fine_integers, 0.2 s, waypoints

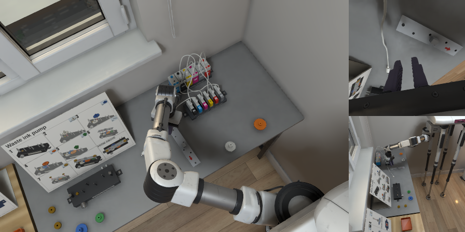R 723 154 100, -18 20 -96, -74 -68 0, 19. Base. Camera 309 246 1245, 37 -12 -92, -49 -87 -8
72268,15436,9971,-27481,12096,3847,1927,0,0,0

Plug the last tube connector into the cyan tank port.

73364,19450,8639,-24469,13453,6815,1927,4,-37,0
